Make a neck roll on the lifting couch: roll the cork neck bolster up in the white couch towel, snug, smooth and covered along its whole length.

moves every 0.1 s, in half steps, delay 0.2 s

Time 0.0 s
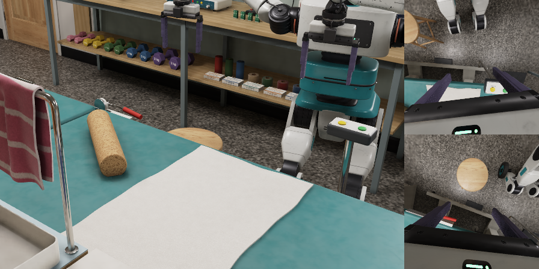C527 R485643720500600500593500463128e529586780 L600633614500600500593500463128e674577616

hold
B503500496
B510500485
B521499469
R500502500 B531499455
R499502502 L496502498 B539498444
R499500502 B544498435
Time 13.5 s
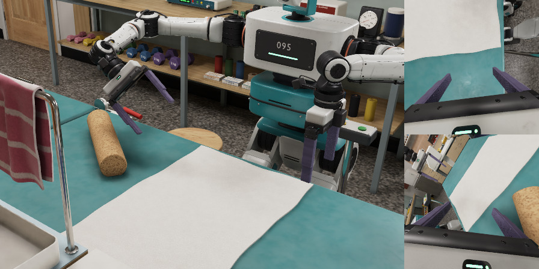C527 R468658590562566457424564490128e456610688 L578658520500600500558500581128e652594534

R429514528516476548500
R427506528518480545500
R427496528518482540500
R430488527517484536500e504466476
R437484525518488534500
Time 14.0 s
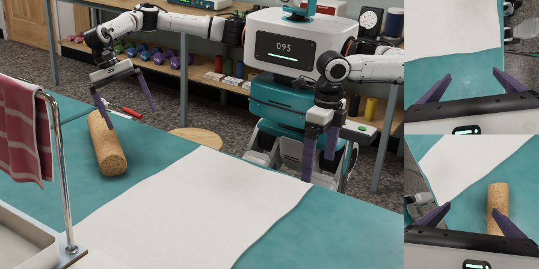C527 R449662597534592479407529477128e456602680 L578658520500600500558500581128e652594534

R441480525517490531500
R447478523515492526500
R455478520512494523500
R462480517509494519500
R470482513509496515500
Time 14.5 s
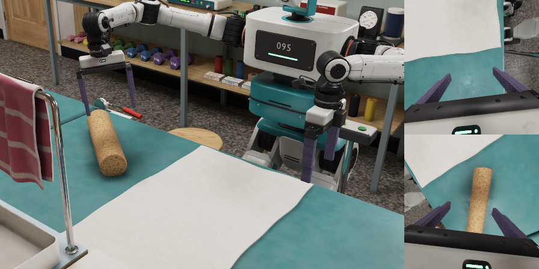C527 R433656604509599495405507471128e457596676 L578658520500600500558500581128e652594534

R478486510507498509500
R485490504504498506500
R492494503
R497498501501500503500
hold
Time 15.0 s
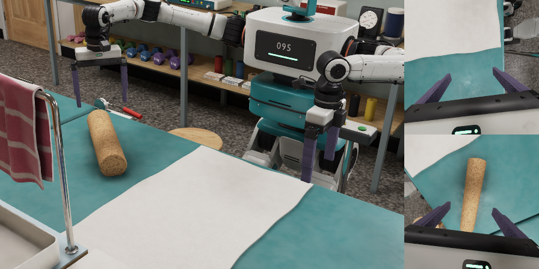C527 R428653606501600500405501469128e457594675 L578658520500600500558500581128e652594534

hold
R502534501
R502568501
R500582500
R500572500e496520505
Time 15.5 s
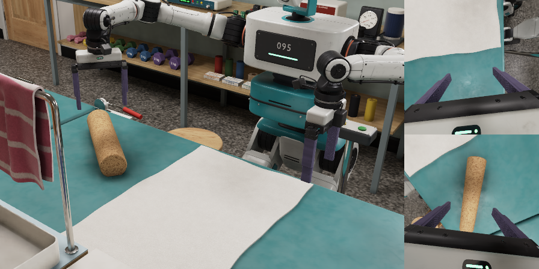C527 R428658606500600500405500469128e457594675 L578658520500600500558500581128e652594534

R502544501
hold
R500500500
hold
hold
R500500500
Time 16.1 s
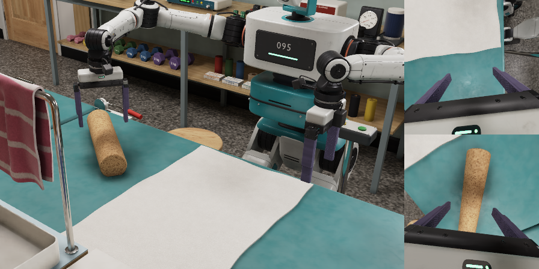C527 R428670606500600500405500469128e456599676 L578658520500600500558500581128e652594534

R500514500
R500536500
R500560500
R500574500
R500574500
R500562500
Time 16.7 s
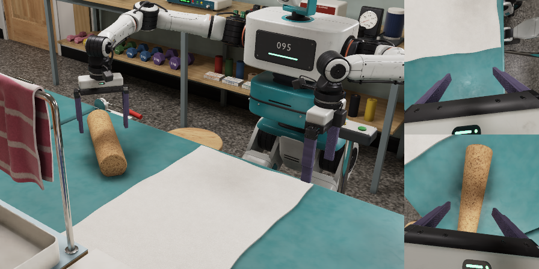C527 R428677606500600500405500469128e456602676 L578658520500600500558500581128e652594534

R501542498
R500520500
R500504500
hold
hold
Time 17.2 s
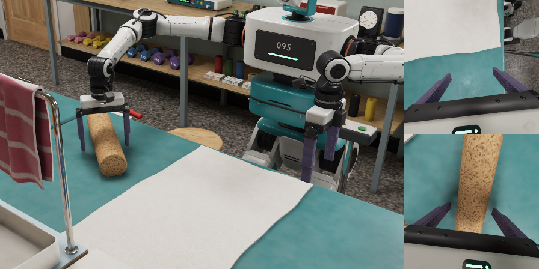C527 R428691606500600500405500469128e455607674 L578658520500600500558500581128e652594534

R500498500498500499460
R500498500500500500460
R500500500500500500460
hold
R500500500500500500460
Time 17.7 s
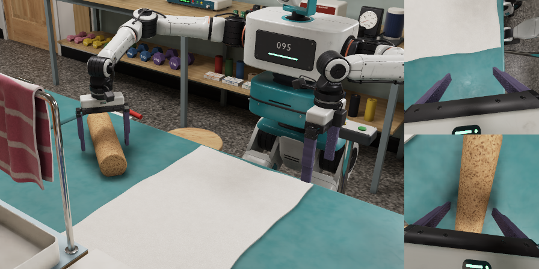C527 R428691606500600500405500469120e455607674 L578658520500600500558500581128e652594534

R500500500500500500461
hold
hold
hold
hold
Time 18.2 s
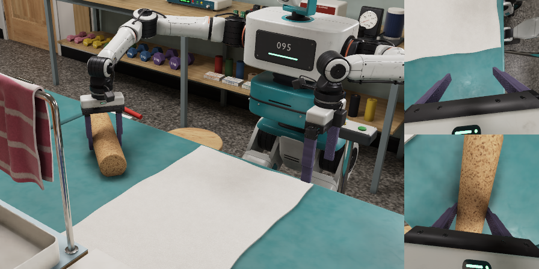C527 R428691606500600500405500469079e455607675 L578658520500600500558500581128e652594534

R500486500
R500464500
R501440498e503472503
R501428498
R500442500
R500472500
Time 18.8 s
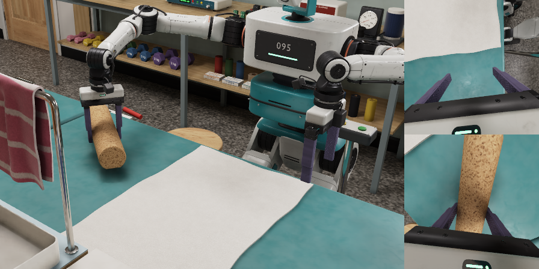C527 R428683606500600500405500469079e455604675 L578658520500600500558500581128e652594534

hold
hold
hold
R527496479500494500500 L494508530500500500491
R556494456500488500500 L485516561500500500478
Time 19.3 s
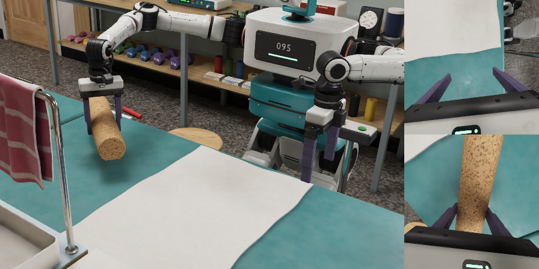C527 R428677606500600500405500469079e456601676 L578658520500600500558500581128e652594534

R579490438500484500500 L478522582
R592490428500480500500 L475526594500500500467
R604492420500478500500 L476528596
R611492415498476499500e516482426 L476532592501502503489
R611490413498476499500 L477542588
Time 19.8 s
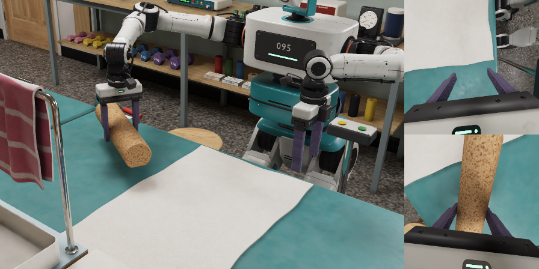C527 R447676592500600500410500456079e456600668 L573663539500600499558501581095e648594533

R608492416500478500500 L479550585502500501493
R601496421501478498500 L480548572e449502493
R592498426498480499500 L485538556
R592502428498480499500 L493522532
R594506427498480499500
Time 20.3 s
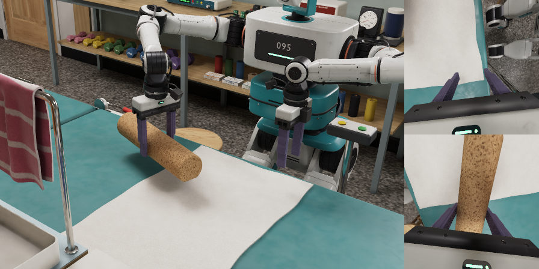C527 R476675570500600501422501438079e464597645 L567675561500600499559501581077e636594531

R594510427498480499500 L500500500
R591514430498480499500
R582516435498482499500
R573518442497486501500 L500500500
R556518456497488501500
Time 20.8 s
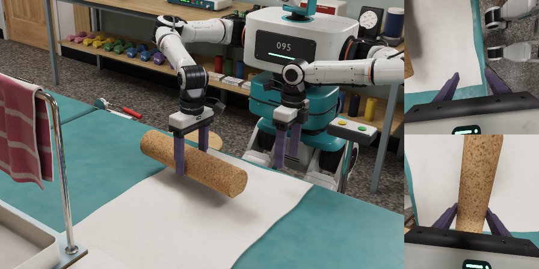C527 R501678550501600501434501425079e478600624 L566677564500600499559501581077e632595531

R537520470500492500500
R520526483500496500500
R511530489
R505530493497498501500
R503526497
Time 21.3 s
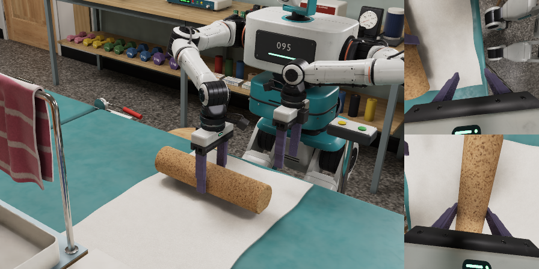C527 R513686541500600500441500419079e491607612 L566677564500600499559501581077e632595531

R503514499
hold
hold
R500500500500500500529
hold
hold
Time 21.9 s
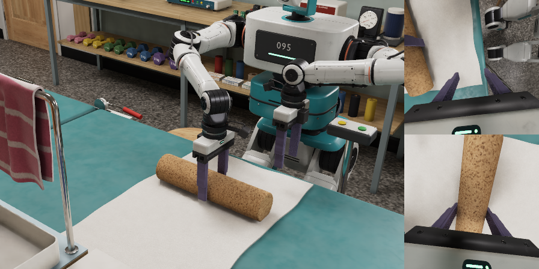C527 R513690541500600500441500419079e491609612 L566677564500600499559501581077e632595531

hold
hold
hold
R497480503e500480500
R492444508e492462508
R488416512
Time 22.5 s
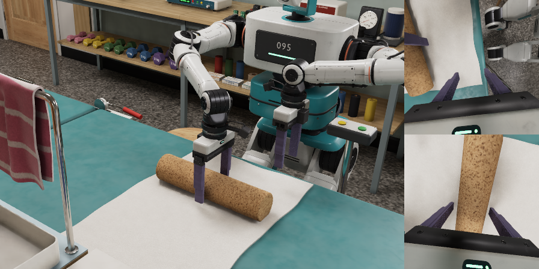C527 R513689541500600500441500419108e491607612 L566677564500600500559501581077e632595531

R485410520
R476430546503500499486
R469466589
R471492623501500498472
R481502646
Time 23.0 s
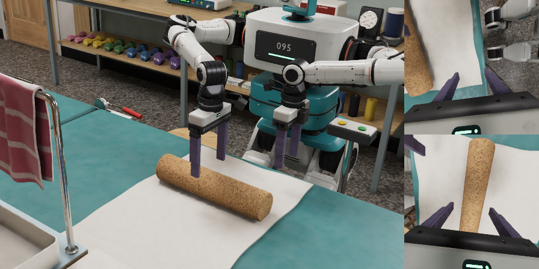C527 R509671546500600500441500419108e485597618 L566677564499600500559501581077e633595531

R501508644502500501471
R527520620e461488570
R542538596e482496538 L500508500
R547556583503500499500 L500522500
R543564573 L500538500
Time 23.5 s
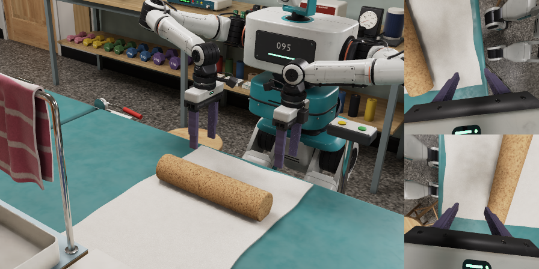C527 R509672583499600498441498419078e465592645 L566677564499600500559501581077e632595531

R534562554 L500548500
R521554533500500500500 L500550500
R509544515 L500544500
R503534503 L500534500
R500528500 L500526500
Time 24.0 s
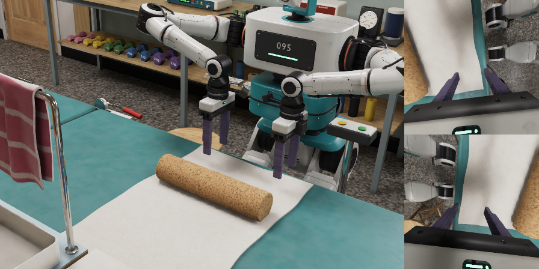C527 R517687598499600499441498419078e463597646 L566687564500600500559500581077e630600530

R500518500 L500518500
R500508500 L500508500
hold
hold
R500502500 L500502500
